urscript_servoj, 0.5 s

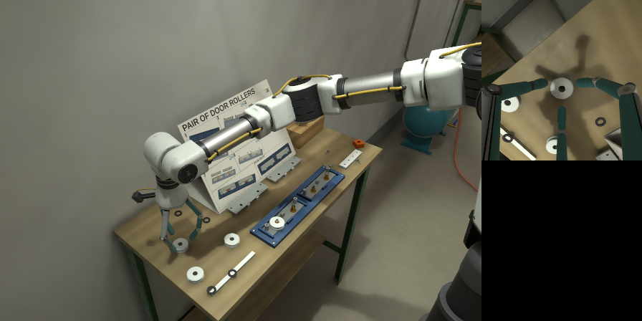R joints 66 30 -78 71 70 -83 146, 678 -215 38, 0 0 -100, -27 -96 0, 54, tips 0 -33 200, 29 17 200, -29 17 200. Torso joints 483. Base. Camera 480 452 801, 3 -80 -60, -100 -3 -1
servoj([1.1567, 0.5180, -1.3690, 1.2384, 1.2269, -1.4418, 2.5549])
rq_move(177)
set_thumb([0.000, -0.033, 0.200])
set_index([0.029, 0.017, 0.200])
set_middle([-0.029, 0.017, 0.200])
set_torso([0.483])
set_base([0.000, 0.000, 0.0000])

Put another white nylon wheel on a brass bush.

servoj([1.1324, 0.4983, -1.3738, 1.1917, 1.2124, -1.4081, 2.5330])
set_base([0.000, 0.000, -0.0006])
